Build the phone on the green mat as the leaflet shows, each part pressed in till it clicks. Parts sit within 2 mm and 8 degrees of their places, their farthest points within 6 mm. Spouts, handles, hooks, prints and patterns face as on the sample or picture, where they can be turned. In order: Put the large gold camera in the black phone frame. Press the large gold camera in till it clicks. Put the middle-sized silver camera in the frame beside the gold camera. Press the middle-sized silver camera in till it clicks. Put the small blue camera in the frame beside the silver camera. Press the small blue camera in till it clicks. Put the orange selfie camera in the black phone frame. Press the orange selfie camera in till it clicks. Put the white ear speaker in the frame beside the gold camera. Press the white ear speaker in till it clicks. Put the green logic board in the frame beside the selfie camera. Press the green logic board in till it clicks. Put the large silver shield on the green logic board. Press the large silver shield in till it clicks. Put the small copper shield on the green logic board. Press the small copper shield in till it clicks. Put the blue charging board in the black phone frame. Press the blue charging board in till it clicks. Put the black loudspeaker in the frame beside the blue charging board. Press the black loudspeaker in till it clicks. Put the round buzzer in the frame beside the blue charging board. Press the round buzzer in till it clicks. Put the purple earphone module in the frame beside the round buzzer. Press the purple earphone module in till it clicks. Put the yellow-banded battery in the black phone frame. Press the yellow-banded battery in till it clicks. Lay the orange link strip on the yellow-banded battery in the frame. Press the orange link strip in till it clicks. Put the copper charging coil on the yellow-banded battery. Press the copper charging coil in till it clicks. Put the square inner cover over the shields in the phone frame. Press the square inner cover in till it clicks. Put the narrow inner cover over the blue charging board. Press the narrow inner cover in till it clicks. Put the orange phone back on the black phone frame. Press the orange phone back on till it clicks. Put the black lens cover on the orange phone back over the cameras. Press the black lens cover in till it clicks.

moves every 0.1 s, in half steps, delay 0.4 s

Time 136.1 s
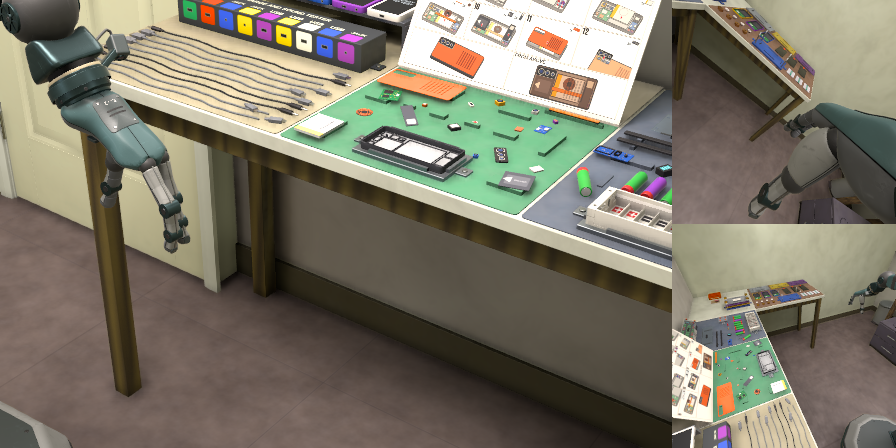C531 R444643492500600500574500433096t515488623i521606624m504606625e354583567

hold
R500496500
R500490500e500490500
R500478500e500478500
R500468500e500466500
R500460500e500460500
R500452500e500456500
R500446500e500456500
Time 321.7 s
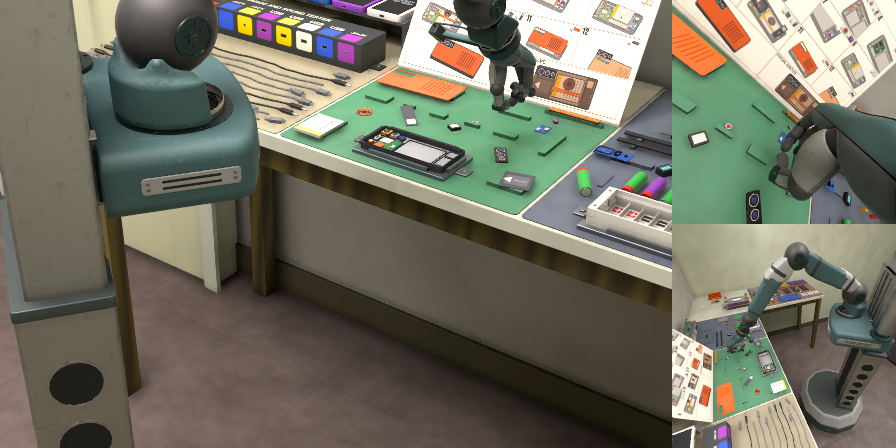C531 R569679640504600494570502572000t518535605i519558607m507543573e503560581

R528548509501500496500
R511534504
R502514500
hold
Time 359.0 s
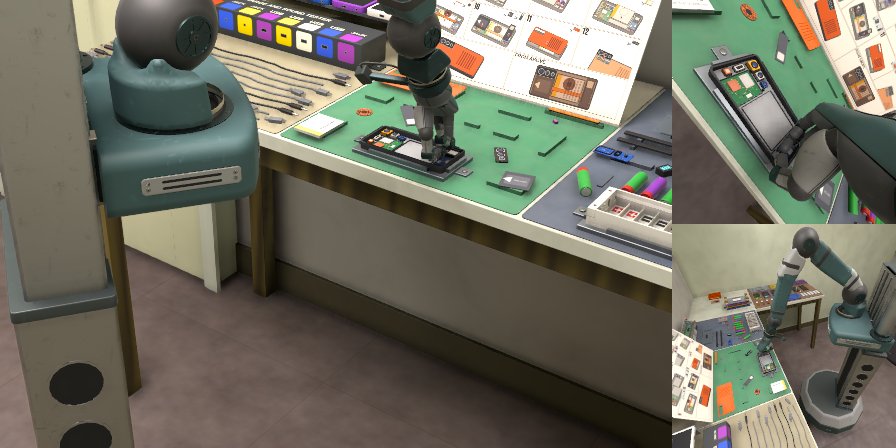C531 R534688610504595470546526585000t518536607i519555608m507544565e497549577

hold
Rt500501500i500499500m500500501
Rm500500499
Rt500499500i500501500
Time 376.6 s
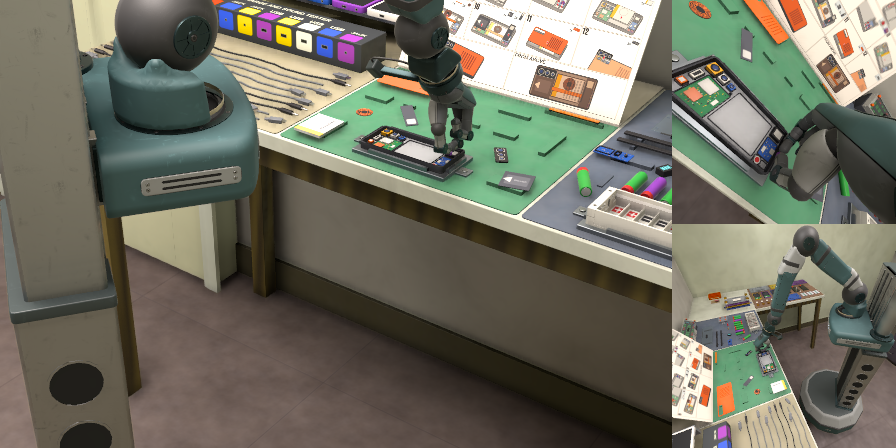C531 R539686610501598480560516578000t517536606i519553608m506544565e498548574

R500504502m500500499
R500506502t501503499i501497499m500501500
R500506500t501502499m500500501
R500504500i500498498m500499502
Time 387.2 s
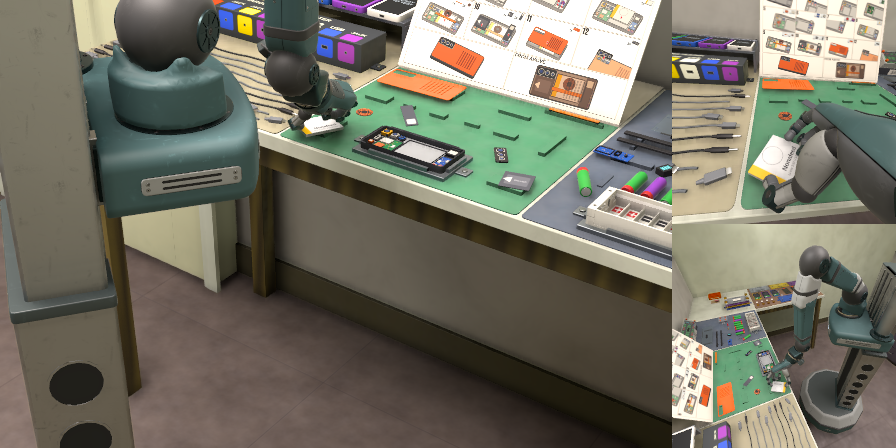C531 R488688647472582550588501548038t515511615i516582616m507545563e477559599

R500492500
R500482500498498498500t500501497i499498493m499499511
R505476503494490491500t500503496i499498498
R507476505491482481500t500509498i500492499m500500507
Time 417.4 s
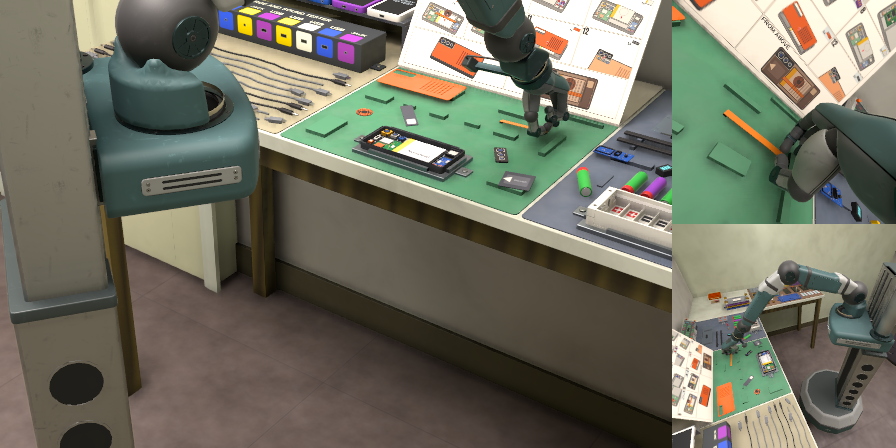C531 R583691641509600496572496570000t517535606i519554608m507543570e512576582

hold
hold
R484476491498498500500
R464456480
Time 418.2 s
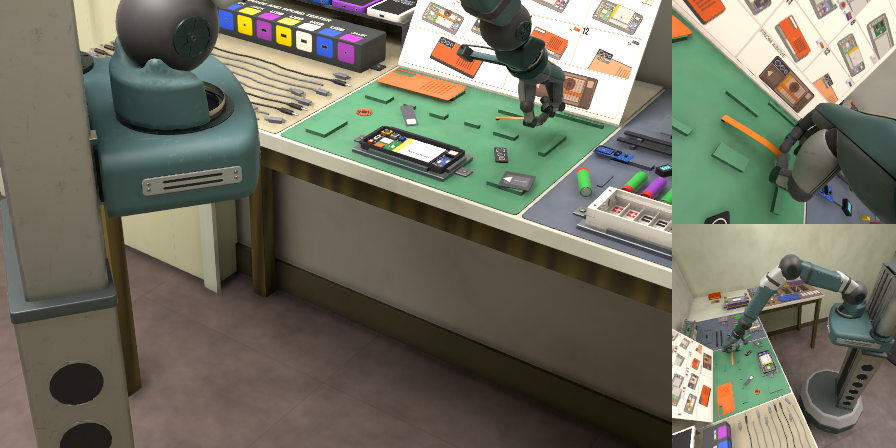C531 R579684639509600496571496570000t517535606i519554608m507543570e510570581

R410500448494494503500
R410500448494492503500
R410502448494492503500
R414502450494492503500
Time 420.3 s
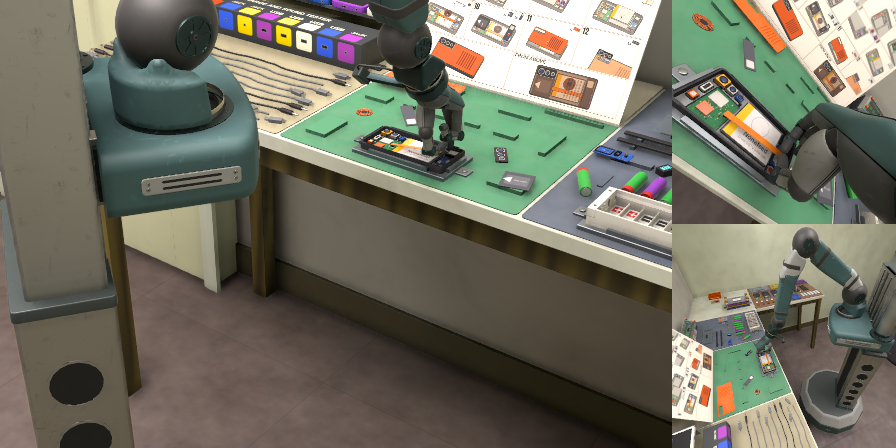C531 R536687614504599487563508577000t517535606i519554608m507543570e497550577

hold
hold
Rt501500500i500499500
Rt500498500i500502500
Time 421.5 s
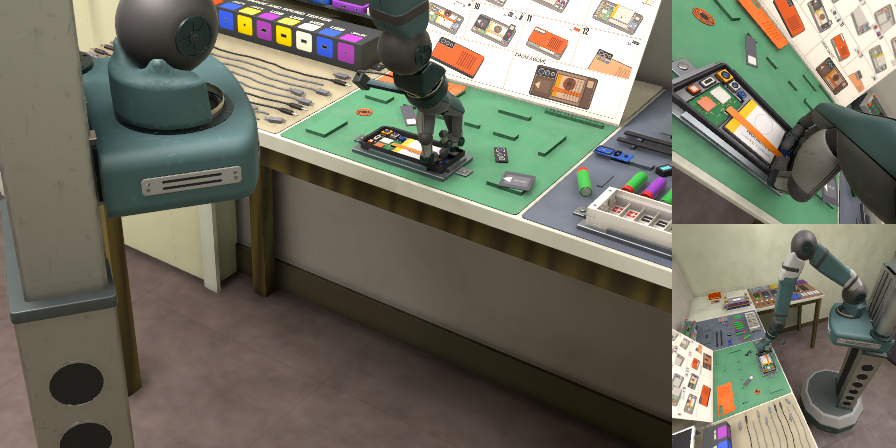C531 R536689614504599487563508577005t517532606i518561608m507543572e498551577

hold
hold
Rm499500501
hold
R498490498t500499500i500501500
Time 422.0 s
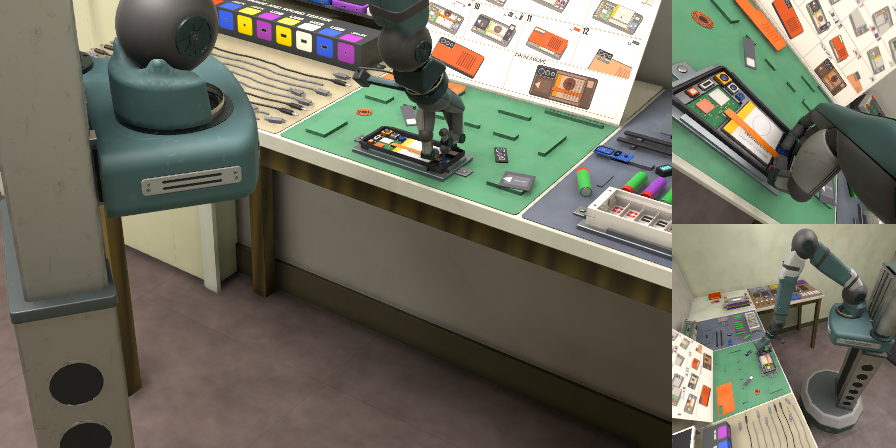C531 R537688614504599487563508577004t517533606i518561608m507543573e497550577

R494476499
R485468496500500502500t500491502i499508500
R475472494499502506500
R468482493499504508500t499490500i499510500
R464490494499504508500t498492499i499509499
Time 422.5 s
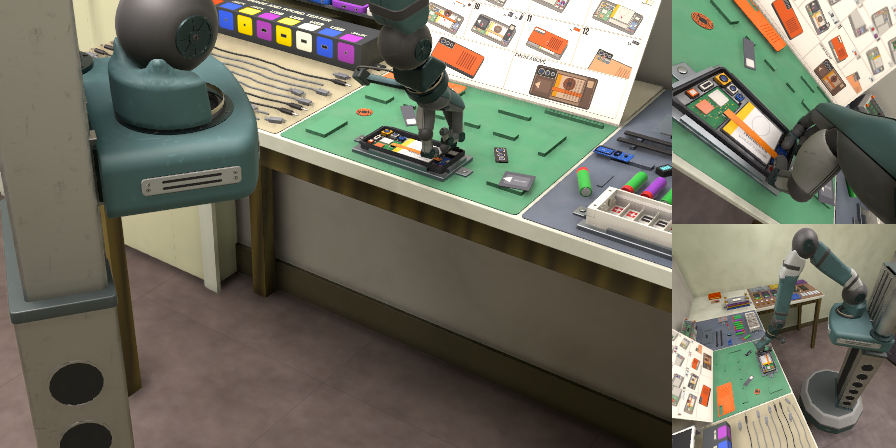C531 R536687614504599487563508577005t517533606i518561608m506543574e497549576

R465494496498506511500t499492500i499509500
R465496496496508513500t498490506i498509506
R465494498496510515500t499493505i498508508
R465494496496510515500t500492511i499513515
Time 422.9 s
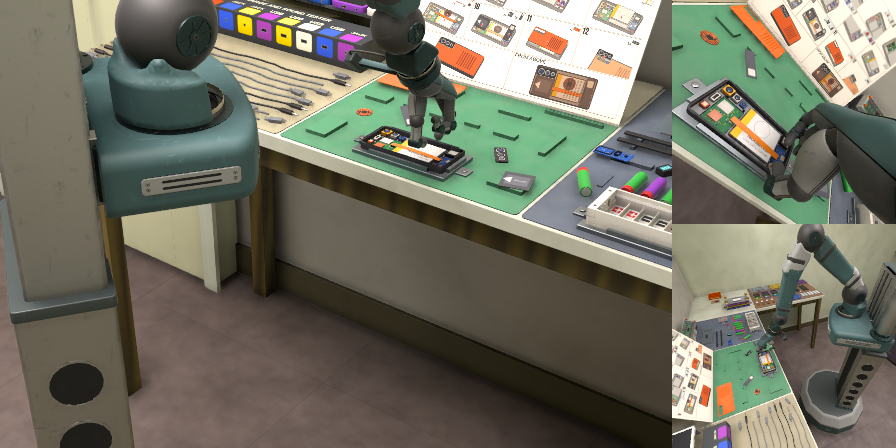C531 R532682613500599487564510576018t517524608i517570608m506543574e493544574

R471496497498508511500t501489513i500510512
Rt500491510i501505507
R496500501500502502500t502495505
Rt500500501
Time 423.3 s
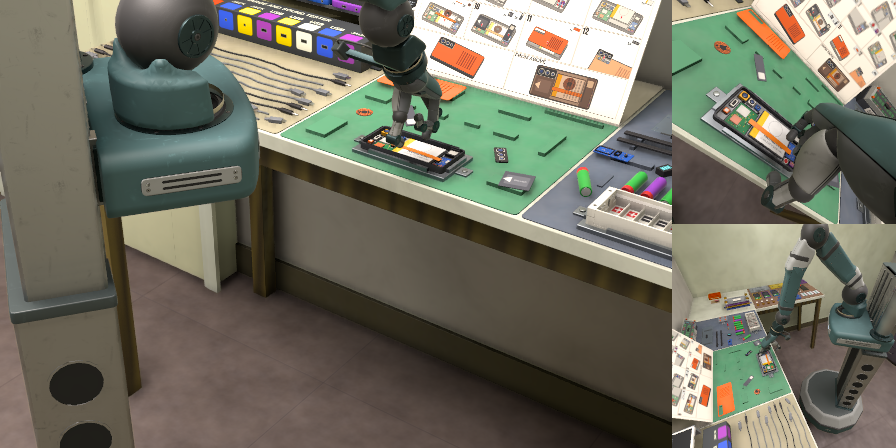C531 R524680612491599486567517572035t515513611i515582613m506543574e489541574

Rt499500500
R500504500
R498512500
R498518500
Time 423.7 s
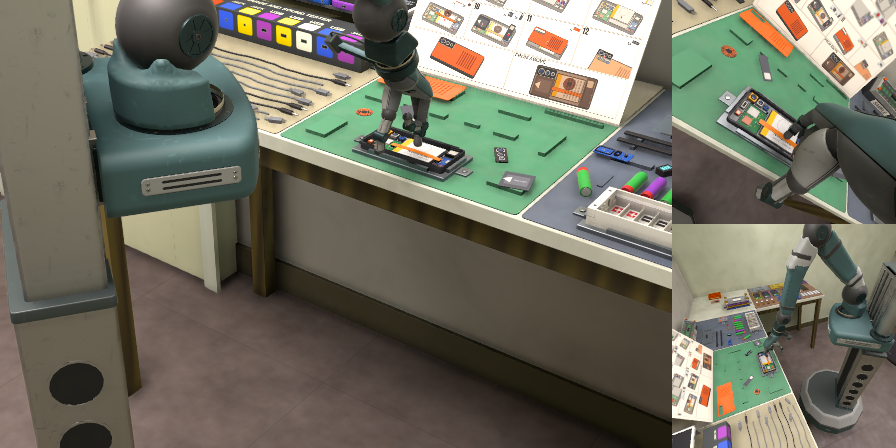C531 R520680611486598485569521570050t516502624i515592625m506543574e488540574

R498522500
R500522500
R498526498i500502500
R497528496
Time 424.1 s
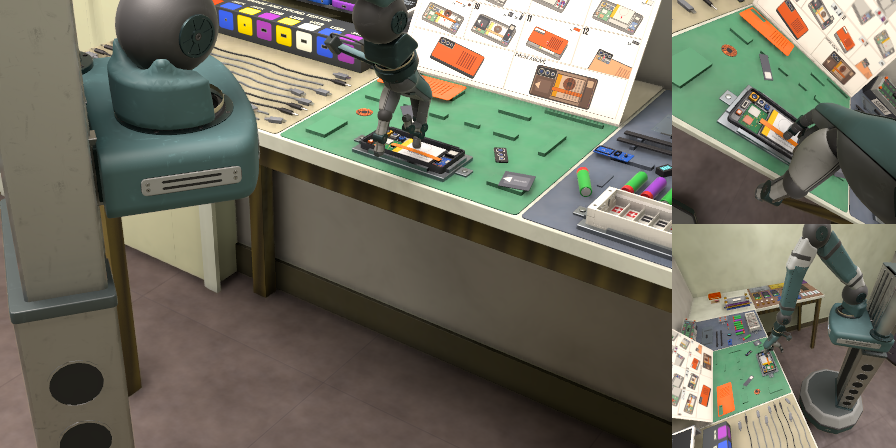C531 R520681611485598485569521569050t515502624i515591625m506543574e488541574

Ri501505500
R497526494
Ri502507500
hold
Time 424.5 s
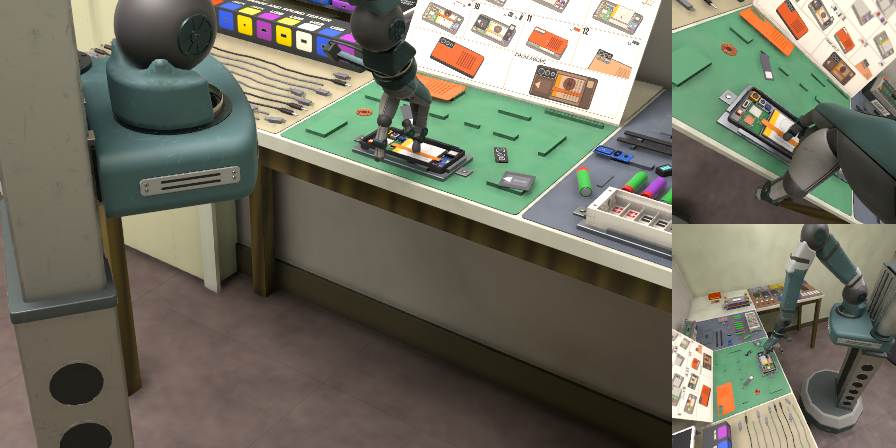C531 R520683612487598487569518570049t515502624i514588625m506543574e490543576

R497526494i502509500
R497530494
R495532495i502510500
Ri502511499
Ri502512499
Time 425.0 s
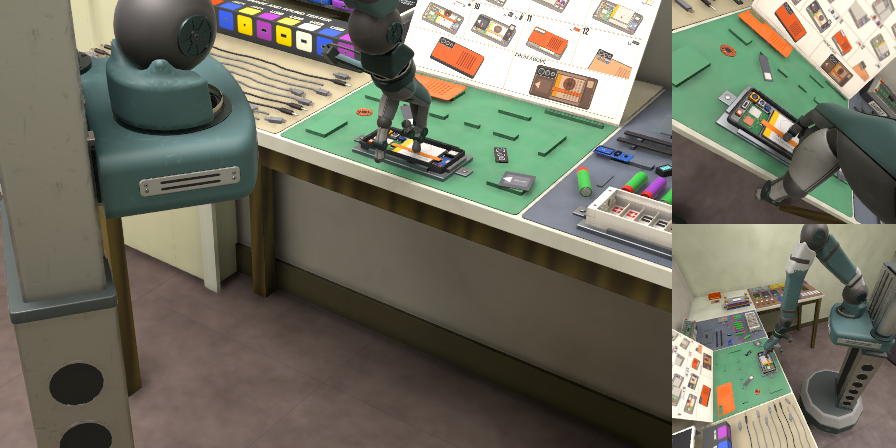C531 R520683612489599489570516570048t515502624i515588625m506543574e490543576

Ri502512499
Ri502513499
R497528496
R497520496i503514499
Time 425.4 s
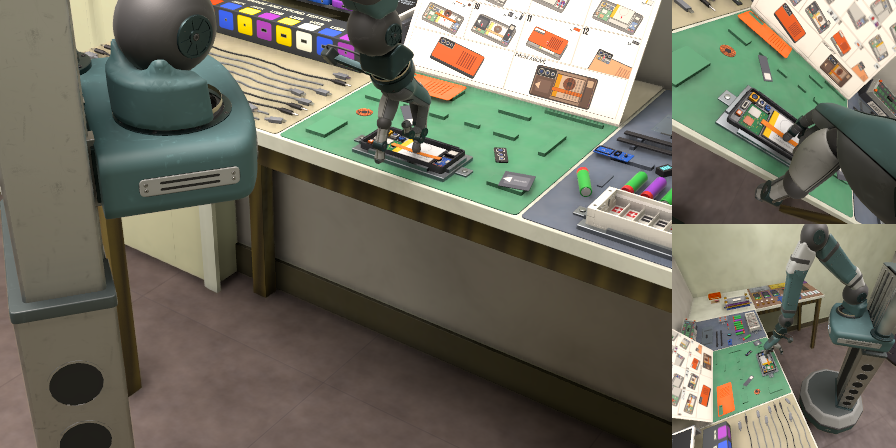C531 R520683612489599490570515570048t515502624i515588625m506543574e490543576

R497508496i503514499
R498494498i503514498
R498482513493496505500t501505497i500495491
R495474531498492500500t501511489i498486492
R491478552502488498500t500512483i499482484
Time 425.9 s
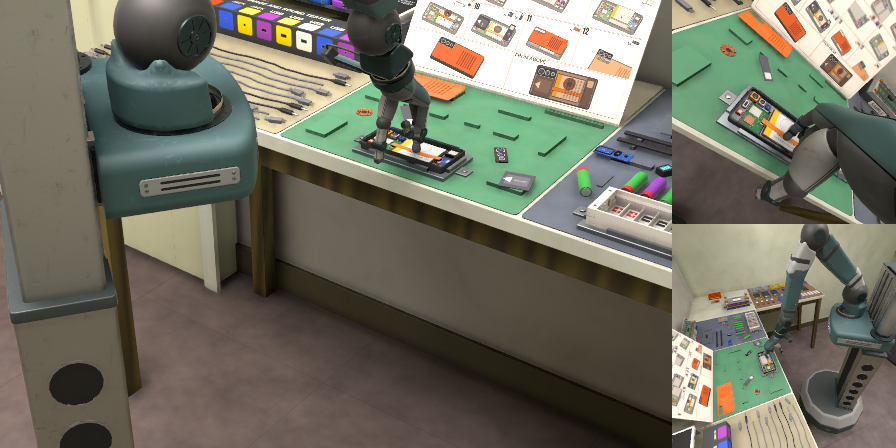C531 R520683612489599489570516570050t515502624i515590626m506543574e490543576

R486490573505486495500t500509486i501487489
R484500586507484495500t500509492i501489493
R482500586509484492500t500501499i500500501
R482500586511486492500t501509497i501492497m501500498
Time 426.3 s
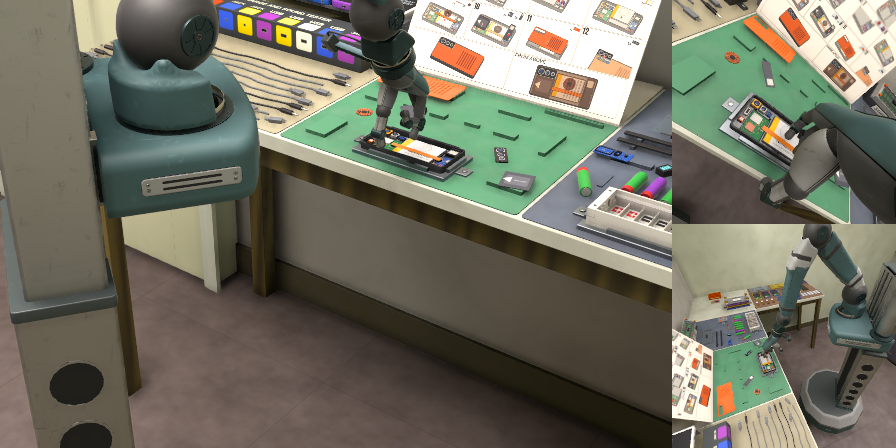C531 R519679616488598486567518572038t516511618i515585618m506543574e487541575

R482500586511486494500t501503499i501496498m501500500
R482502586509486494500i500497498
R482502586511488494500t500498500i500499500m500500501
R484508584511488494500t500503499i501494498m500500498
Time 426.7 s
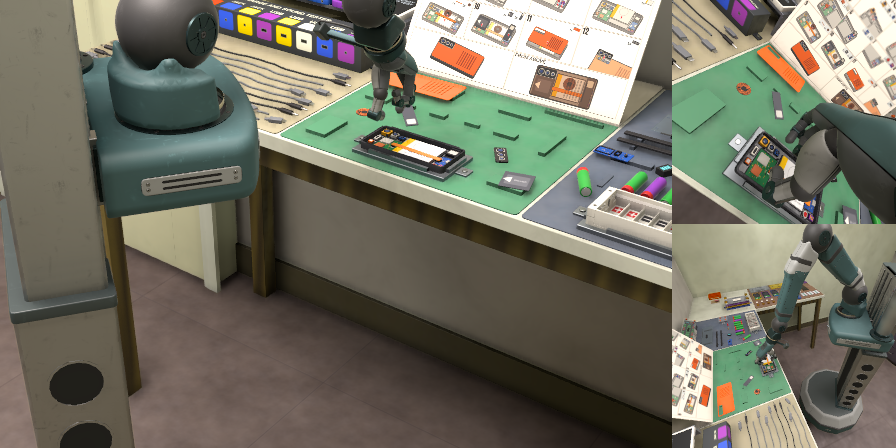C531 R517679633494599490559512580025t516519607i516575609m506543574e484543581

R484520582509490494500t500501501i500500501m499500500
R487536567508492497500t500503500i500498500m500500499
R491552542t500499501i499503502m500500501
R495548519502498500500t500499500
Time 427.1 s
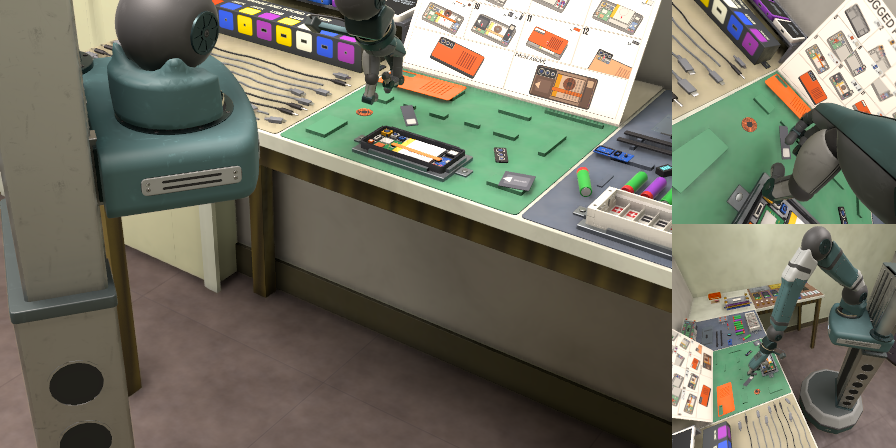C531 R514679651498600497551503586019t517522606i517570607m507543574e482548588

R497526507502498500500
Ri500501500
hold
hold
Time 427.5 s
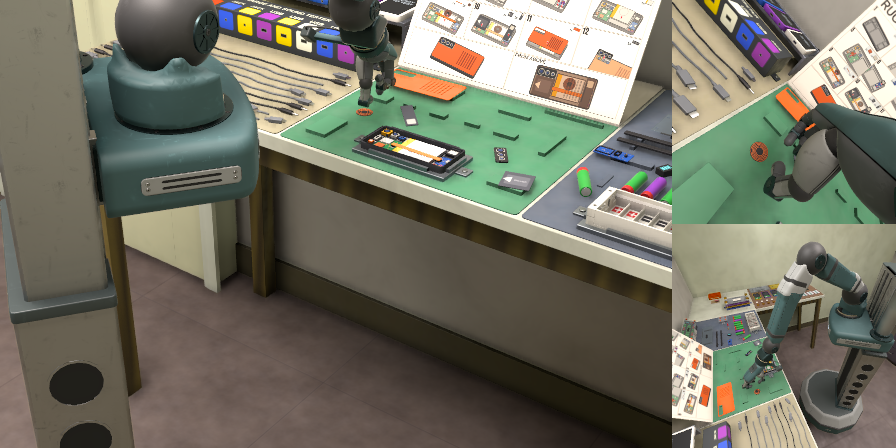C531 R512687663500600500547500588017t517524606i517569608m506543573e481557596

R485512507500496500500
R474524513500494500500
R477526510
R492518503
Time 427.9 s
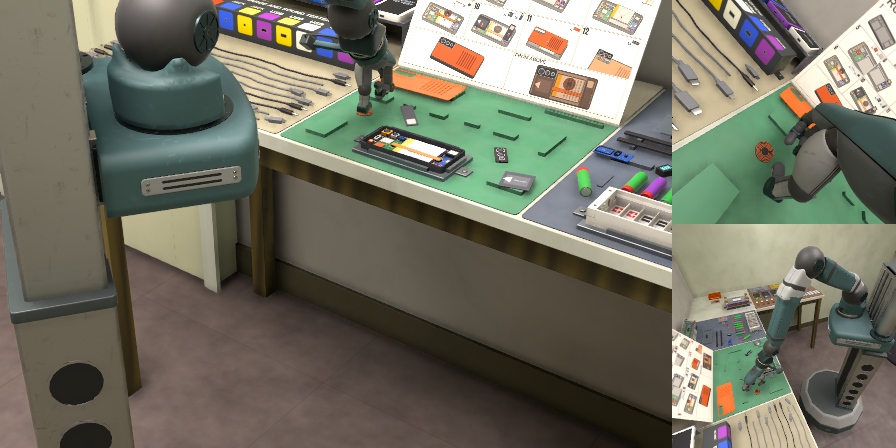C531 R512689664501600501546499589018t517524606i517570608m506543574e482560598

hold
R500504498
hold
hold
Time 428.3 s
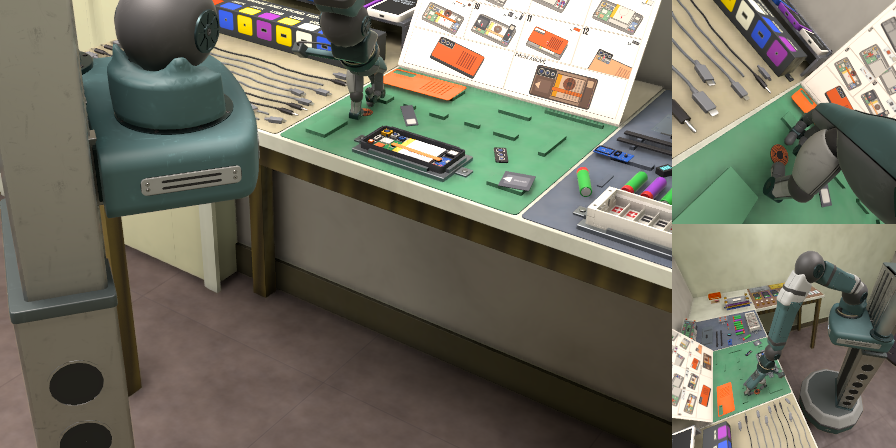C531 R508693665501600501544499590018t517524606i517570608m506543574e481562600

Rt501505500i501495500
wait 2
Ri500495500
Rt500499499i500498499
Rt500501499i500497499m500500497
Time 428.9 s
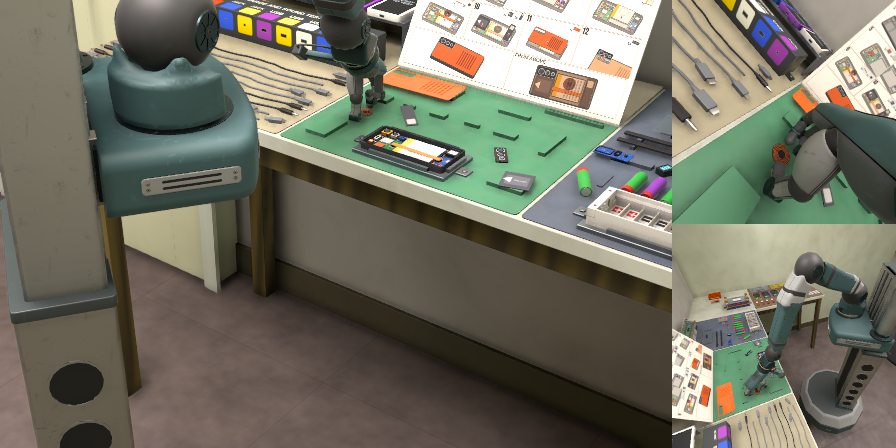C531 R509694665501600501544498590017t517524606i517569608m506543574e481563601

Rt500502499
Rt500504499i501496499m500500497
Rm500500497
Rm500500497
Rm500500497
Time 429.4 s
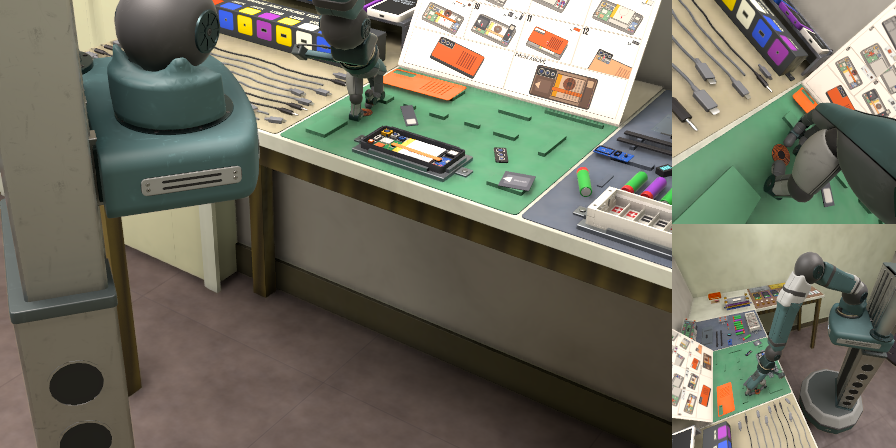C531 R508694665501600501544498590014t517526606i517566607m506543573e481563601

R500502500
R500498500m500500497
R502492500
R503480495t500502499m500501498
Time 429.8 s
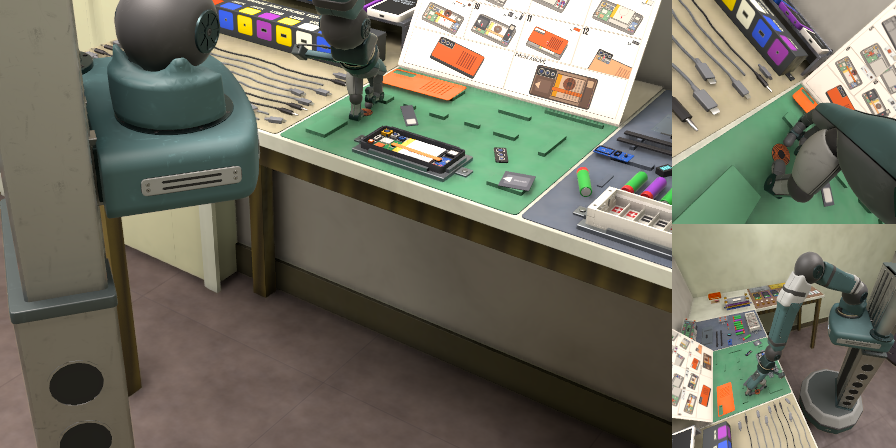C531 R508694665501600501544498590013t517527606i518566608m506543568e481563601

R504470489t500501499i500497499m500501500
R503478491m500500502
R501492496
Rm500500502
hold
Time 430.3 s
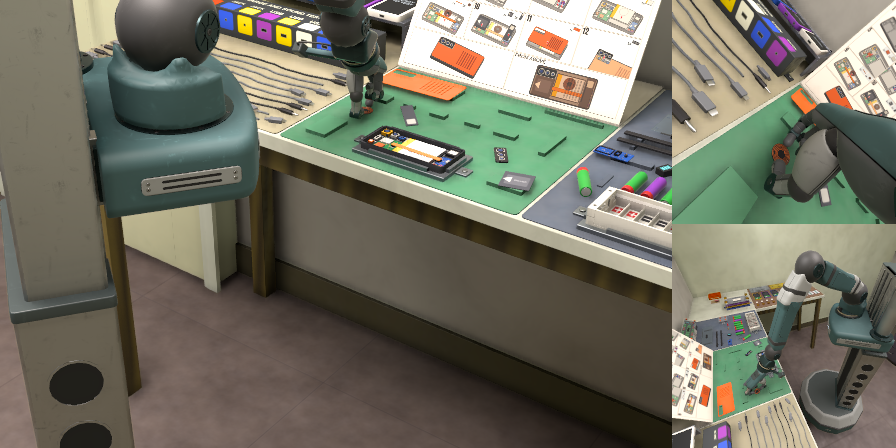C531 R509692665501600501544499590013t517527606i518566608m506544565e481562600

R503496495500502500500
R514484475500506500500
R528474453500510500500
R540480426502514500500
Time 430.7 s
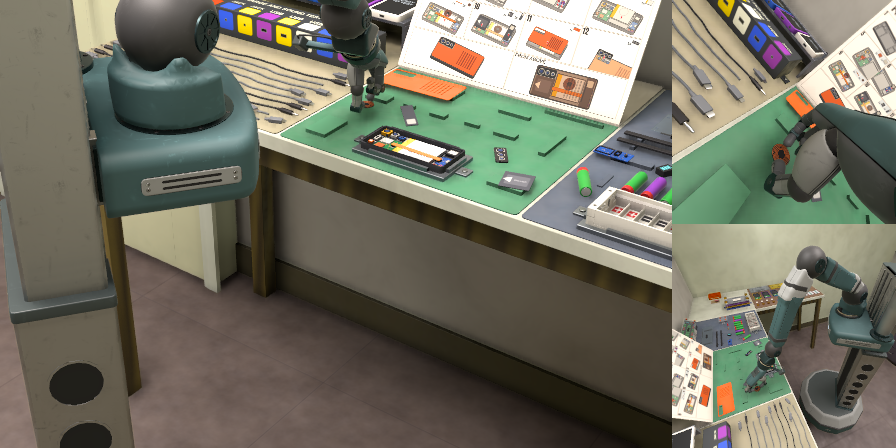C531 R509689664501600501544499590013t518527606i517566608m506544567e480559598

R550492410502518500500
R555500403500520500500
R556502403500520500500
R556500403500522498500
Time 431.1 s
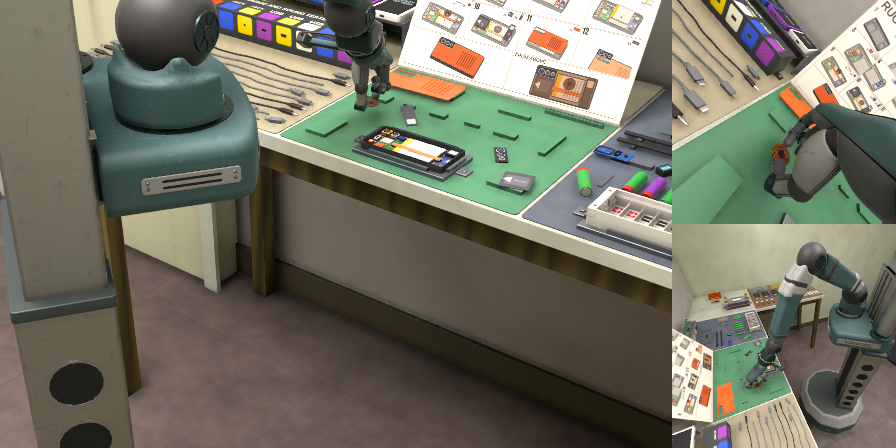C531 R512686659501600501547498588013t518527606i517566608m506544568e481556595

R555502405500522498500t499501499i501496498
R542510426500518498500t499502499m500500499
R528516451500512500500i501495498
R516514473i501496498m500500498
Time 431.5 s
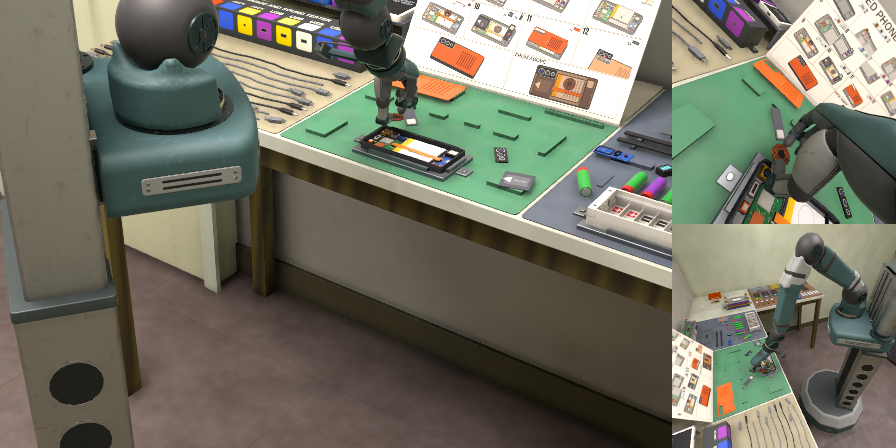C531 R522685640502600502559497581013t518527606i517566608m506544568e488551587

Rt500501500m500500499
Rm500500501
R502500500500500500500t500501499i500497499
hold
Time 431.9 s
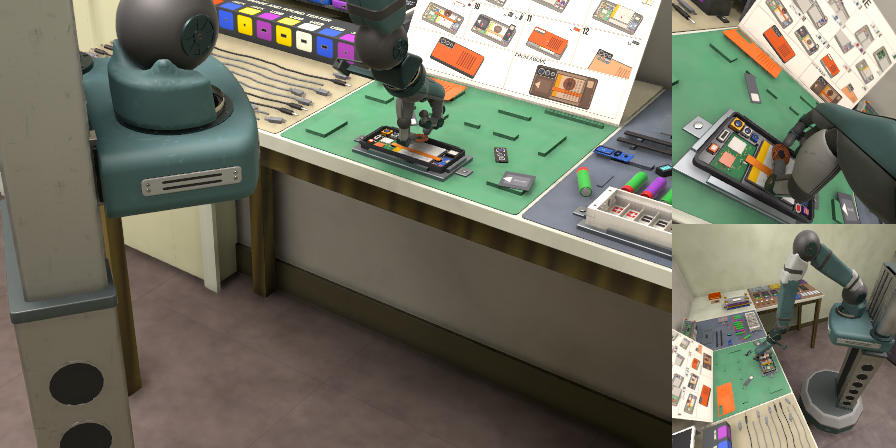C531 R530687625502600503569497572014t517527606i518566608m506544567e494551582

hold
R500502500
R500506502
R500508502
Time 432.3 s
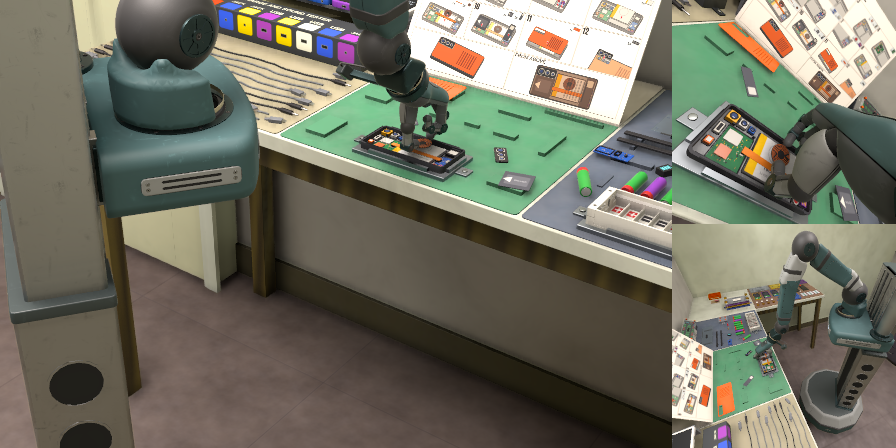C531 R531688624502600502570497572014t517526607i518566607m506544567e495551581

hold
R500502500
hold
hold
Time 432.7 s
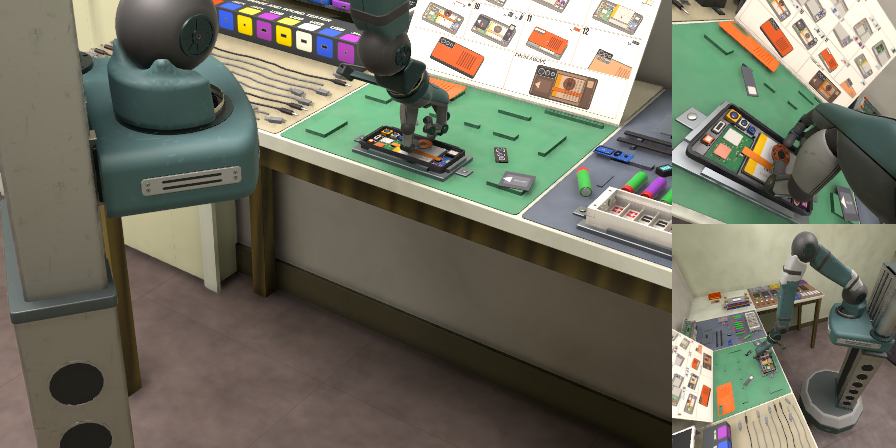C531 R531688624502600502570497572014t517526607i517566608m506544567e495552582

hold
Ri500499500
Rt500499500i500501500
Rt500497501i500503500
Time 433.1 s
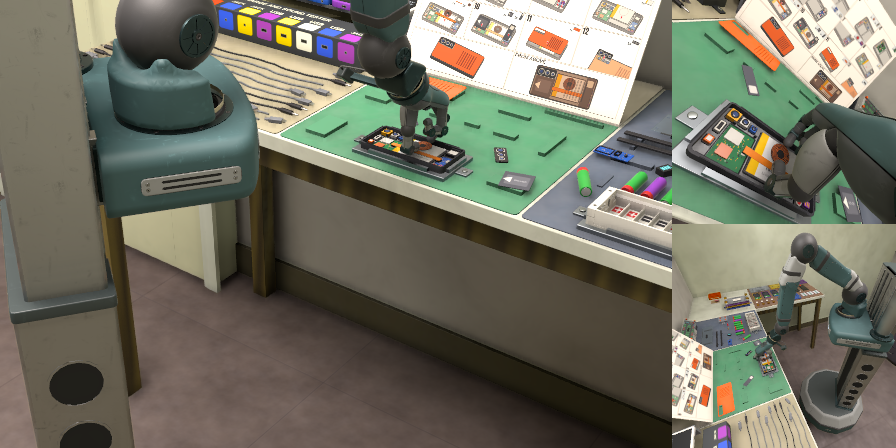C531 R531689624502600502570497572014t517526607i517566608m506544567e495553582

hold
Rt500498500
hold
Ri499503500
R500498500i499504501
